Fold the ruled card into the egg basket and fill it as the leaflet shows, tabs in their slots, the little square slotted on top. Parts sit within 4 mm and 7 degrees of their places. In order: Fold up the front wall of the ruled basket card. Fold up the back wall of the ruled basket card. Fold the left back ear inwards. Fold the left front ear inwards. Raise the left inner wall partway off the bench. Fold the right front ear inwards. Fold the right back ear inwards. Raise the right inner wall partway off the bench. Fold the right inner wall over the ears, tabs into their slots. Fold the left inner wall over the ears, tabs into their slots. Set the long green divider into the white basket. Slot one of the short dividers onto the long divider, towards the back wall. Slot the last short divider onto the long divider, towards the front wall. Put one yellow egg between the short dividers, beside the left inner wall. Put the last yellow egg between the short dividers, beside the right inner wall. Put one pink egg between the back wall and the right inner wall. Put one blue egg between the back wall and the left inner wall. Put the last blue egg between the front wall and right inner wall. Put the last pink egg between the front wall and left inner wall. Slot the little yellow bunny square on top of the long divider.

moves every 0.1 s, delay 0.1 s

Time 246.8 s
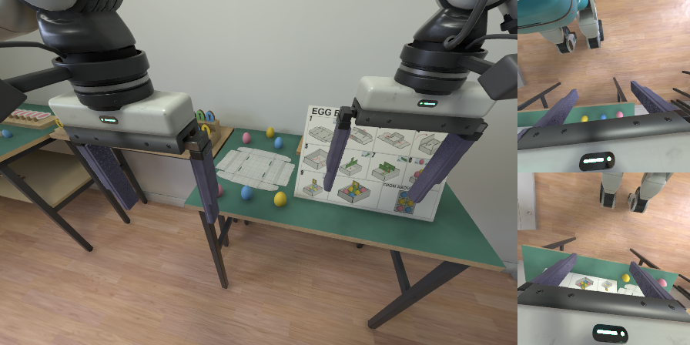C540 R548561310500600500402500518128e608512268 L467561300500600500402500518128e394514292

hold
B502500504
B507500515
B514500529
B520501543
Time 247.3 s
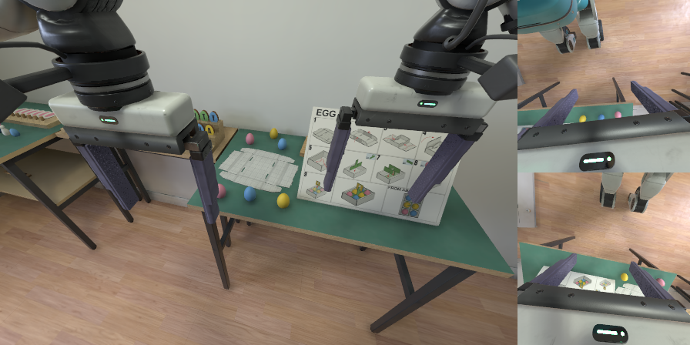C540 R548561310500600500402500518128e608512266 L467561300500600500402500518128e395514293

R499500502 L499501501 B525501554
R498500501 B530502563
L499500500 B533502569
B534502572
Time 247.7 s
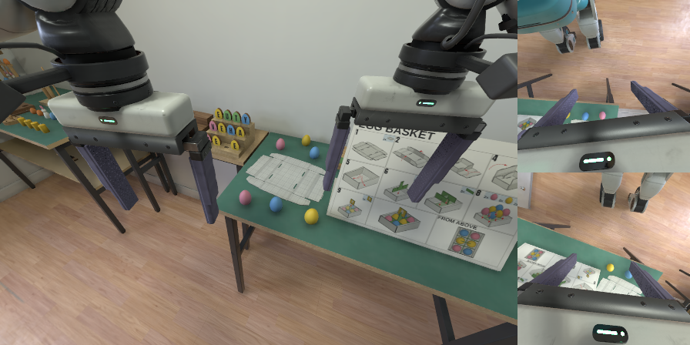C540 R548561310500600500402500518128e607512268 L466561300500600500402500518128e394514292

B533502572
B532502569
B529502563
B525502554
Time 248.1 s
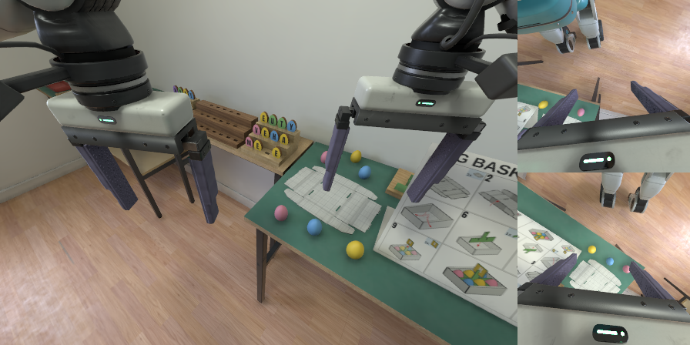C540 R548561310500600500402500518128e607512268 L466561300500600500402500518128e394514292

B520501543
B513500529
R501500499 B506500515
R502500498 L502499499 B504500500
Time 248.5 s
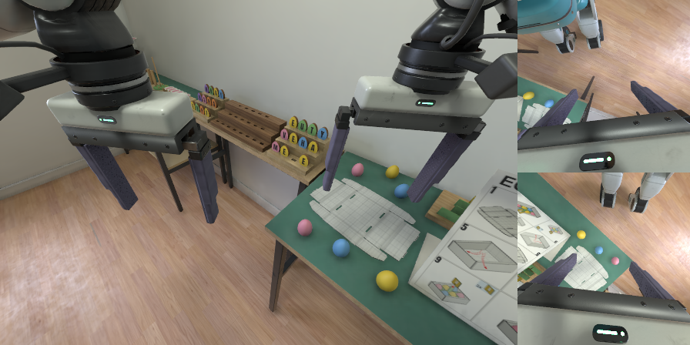C540 R548561310500600500402500518128e607512268 L466561300500600500402500518128e394514292

B508500484
R501500501 L501500501 B515500468
L501501502 B523499455
R501500501 B529499444
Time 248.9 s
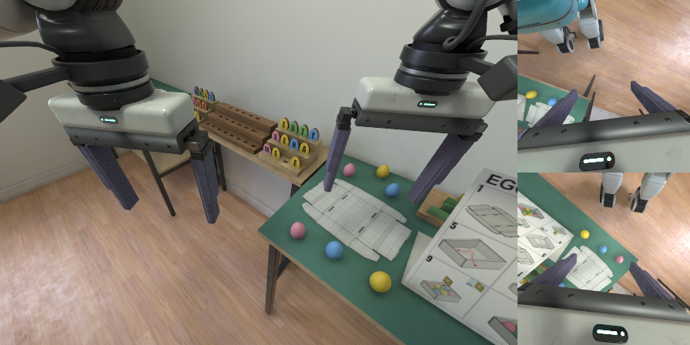C540 R548561310500600500402500518128e608512268 L467561300500600500402500518128e395514293

R502500500 B534498436
L501500501 B536498431
B537497429
B535498431
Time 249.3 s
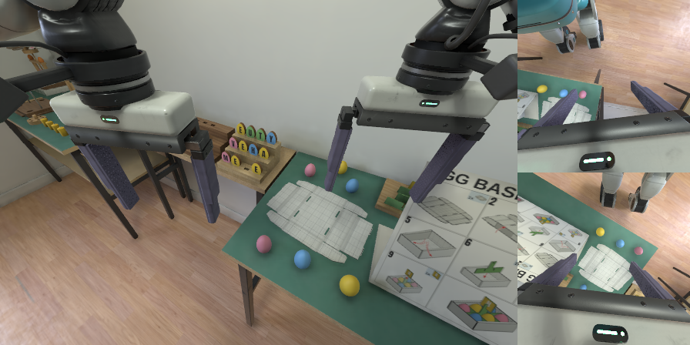C540 R548561310500600500402500518128e608512268 L467561300500600500402500518128e395514292

B532498437
B527498447
R499500499 B521499459
B514500472
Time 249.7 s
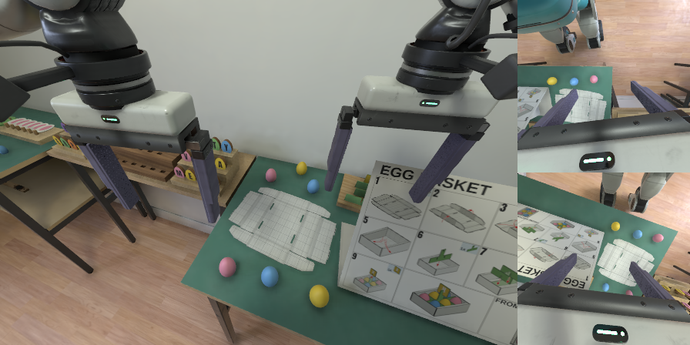C540 R548561310500600500402500518128e608512267 L467561300500600500402500518128e394514292

B506500487
R498499500 L498500498
hold
hold
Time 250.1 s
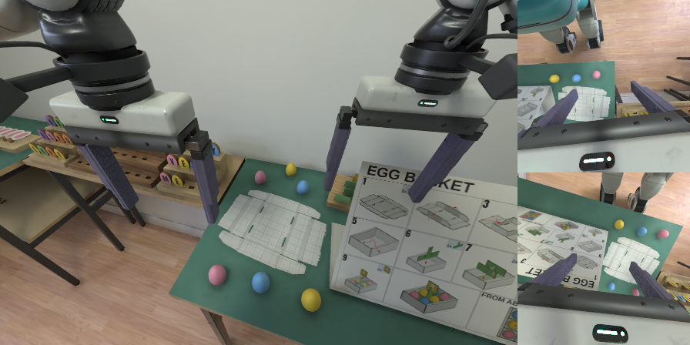C540 R548561310500600500402500518128e608512268 L467561300500600500402500518128e394514293

hold
hold
hold
R500496500500512500460 L505509505500509499472
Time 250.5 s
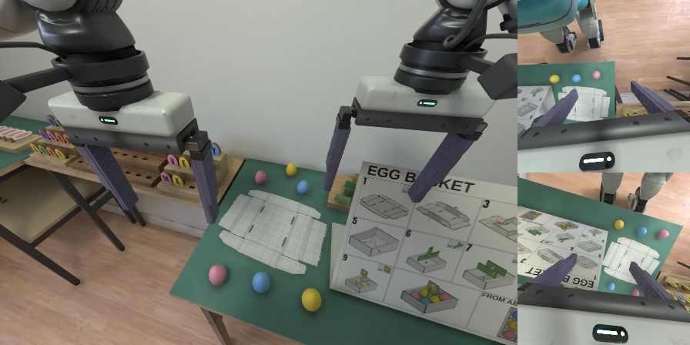C540 R548561310500600500402500518128e608512268 L467561300500600500402500518128e394514292

R499492501500526500460 L512519512500518499500
R496490504500538499460 L518527517499526498500
R494490506500545499500 L521532520499531498500
R491492508500548499460e487485502 L522535522500533497500
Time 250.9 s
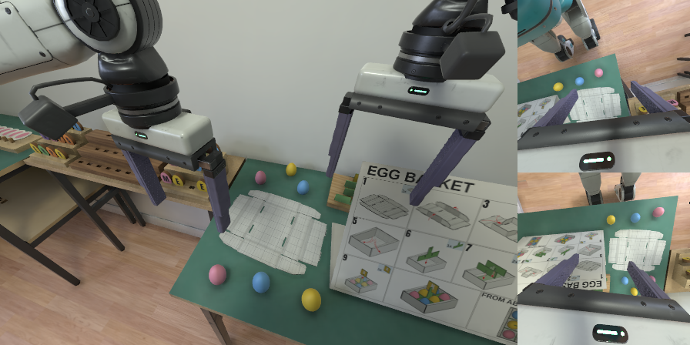C540 R546557311501600500424501565096e605508268 L474572306502600498415503552111e399520298

R489497510500549500460e485485503 L522535522501534496500
R489502510501549500460 L522535522502534496500
R490506509501549499460 L522535523502534496500e515518511
R493510507501549499460 L523535522502534496500e515518510
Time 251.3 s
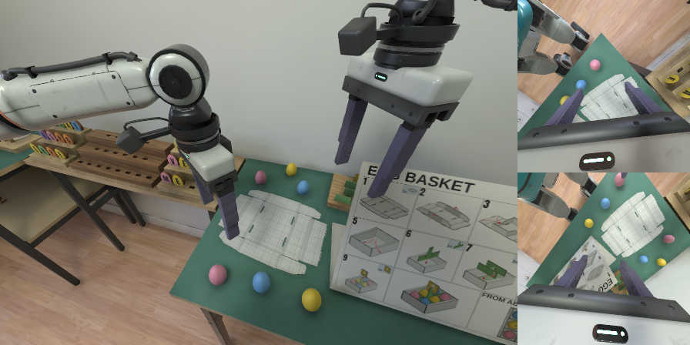C540 R542558315502600499488501599056e599503270 L483588316506600496452506587100e406529304

R495513505501549499460 L522535522502534496500e518519510
R498515502501549499462 L522535522503534496500e518519509
R499516500502549499500 L523534523503533495500e518518508
R500516500502549499500 L523535523503533495500
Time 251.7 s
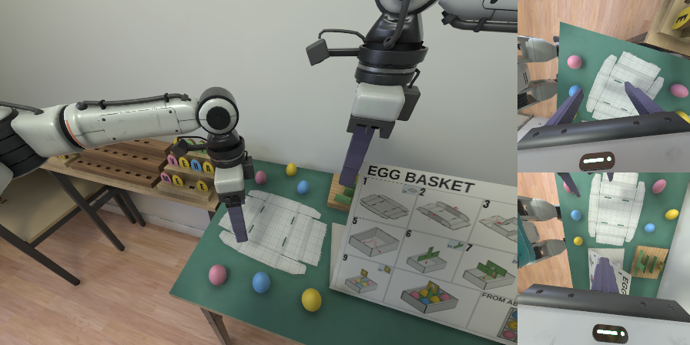C540 R541563317503600499550500586000e597501270 L491601324509599495495505600100e412536307

R500516500501549499500 L521533522503532496500
R500516500501549499500e497493498 L517526517503526496500
R500516500502549499500 L512518512503518497500
R500515499503549499500 L506509506502509498500
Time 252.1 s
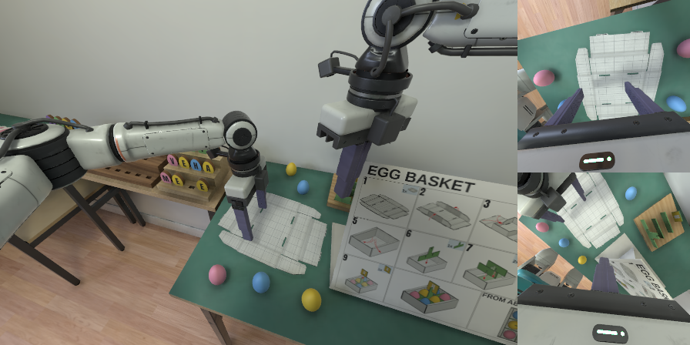C540 R541571317504600499598496521000e595498269 L500615333512599494539501592100e422544310

R500516500502549499500 L502503502
R500516500502549499500 L500500501501500500500
R499515500502549498500e491492499
R500515500502549498500e490490499
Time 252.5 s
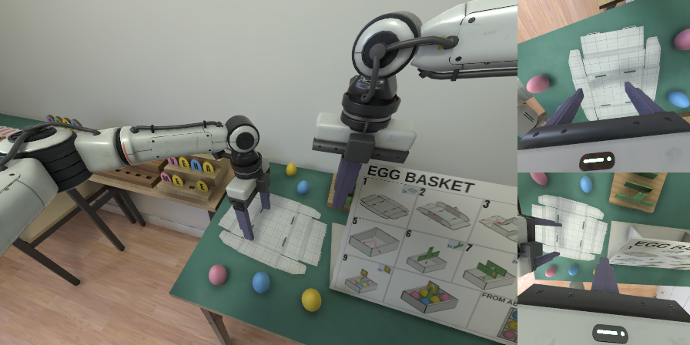C540 R541578317505600498586495449000e592496269 L501616334512599494542500591100e422545310

R500516500503549499500e490492499
R500516500503549499500e490493500
R500516500502549499500e488493501
R500515500503549498500e487493501
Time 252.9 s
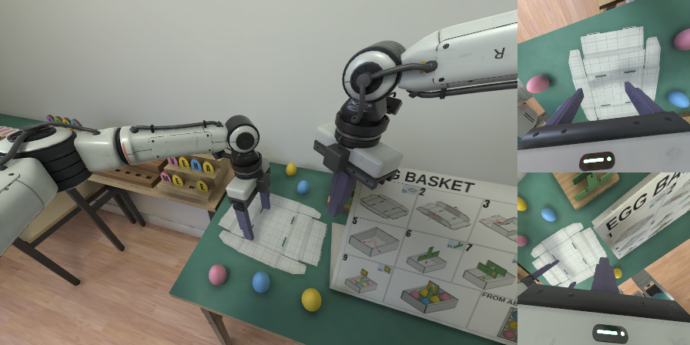C540 R541585317505600498529496404000e588492269 L501616334513599494542500591100e422545310

R500515500503547498500e487494501
R500512500502537499500e489495501
R500508500501526499500
R500504500501514500500
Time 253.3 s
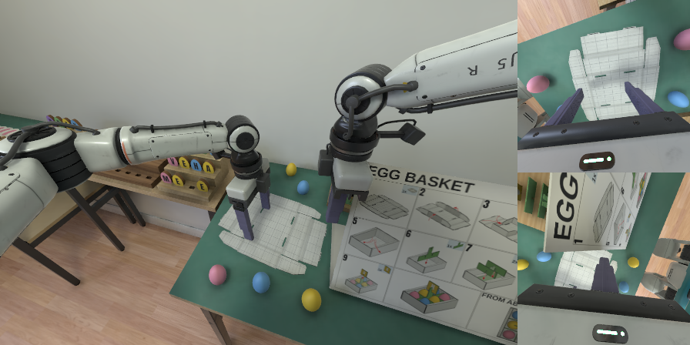C540 R541590317507600497473499404000e583490269 L501616334513599494542500591100e422545310

hold
R500500500500500500500
hold
R500500500
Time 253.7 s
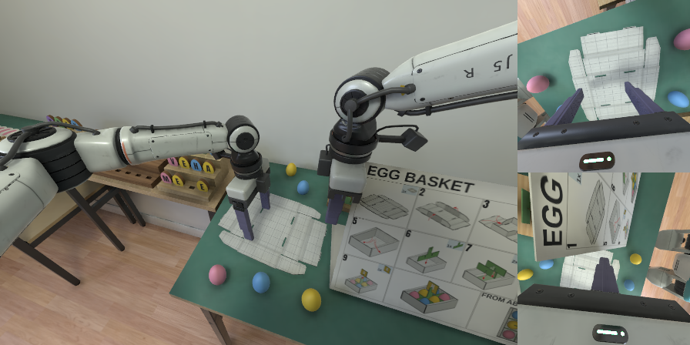C540 R541591317507600498469500405000e583490269 L501616334513599494542500591100e422545310

R502500499
R505500498500499500500
R506500498
R506500498
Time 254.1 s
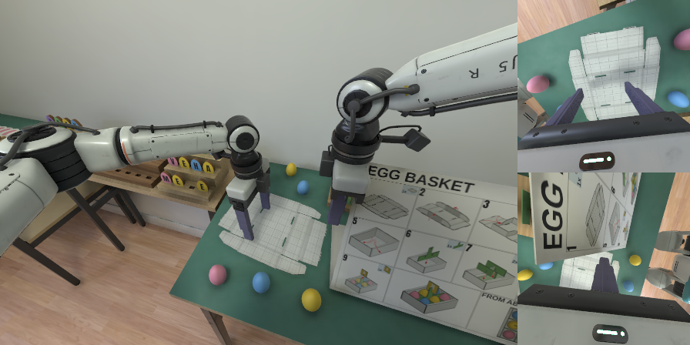C540 R542591316507600498470500404000e584490269 L501616334513599494542500591100e422545310

R506500499
R506499499
R505500499500499500500
R505500498
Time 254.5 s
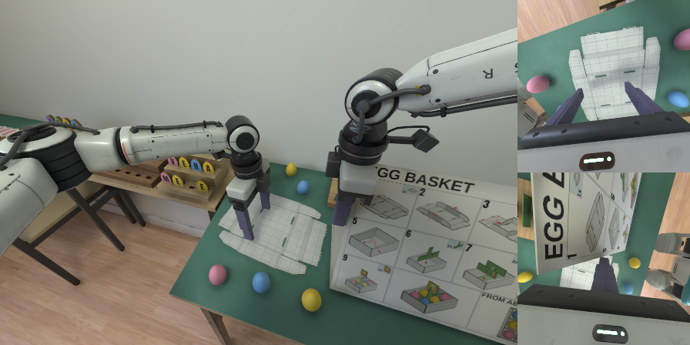C540 R545591316507600498471500404000e586490268 L501616334513599494542500591100e422545310

R505500498
R506500498
R506500498
R506500498
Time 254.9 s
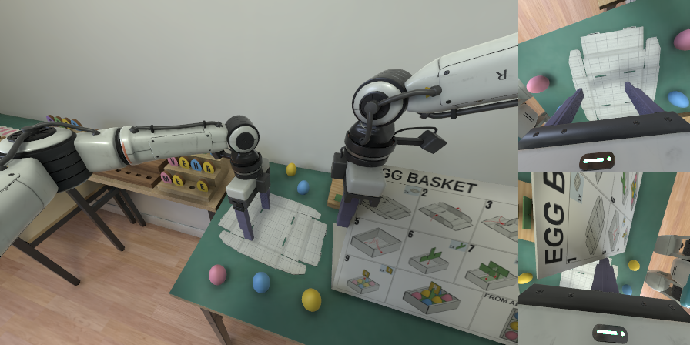C540 R547591315506600498471500404000e588490266 L501616334513599494542500591100e422545310

R506500498
R506500498
R506500498
R506500498
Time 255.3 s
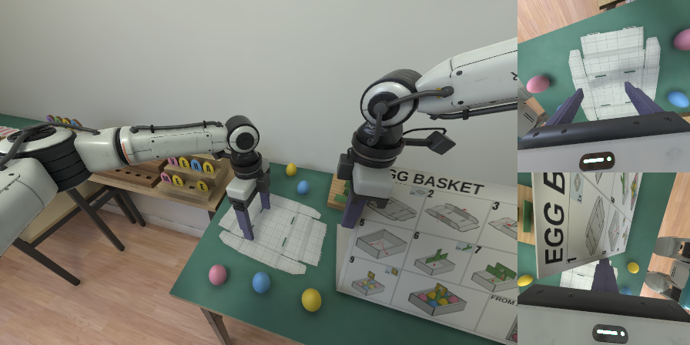C540 R549591314506600498471500404000e590489265 L501616334513599494542500591100e422545310

R506500498
R506500499
R506500499
R506500498
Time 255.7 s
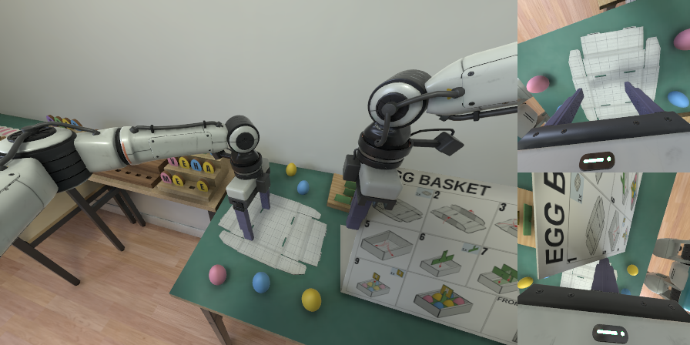C540 R552591313506600498471500404000e592489264 L501616334513599494542500591100e422545310

R506500498
R505500498
R505500498
R505500498
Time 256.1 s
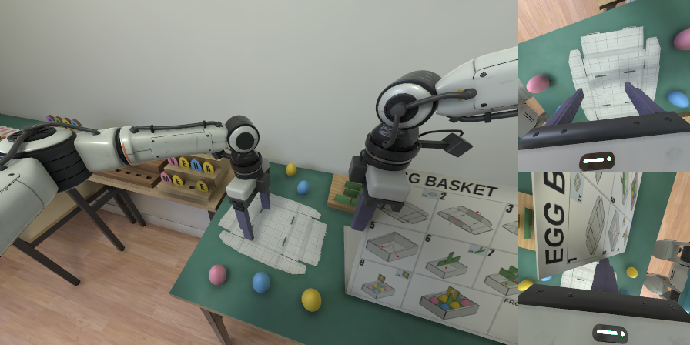C540 R554591313506600498471500404000e593489263 L501616334513599494542500591100e422545310

R502500500
R498500501
R496500501
hold
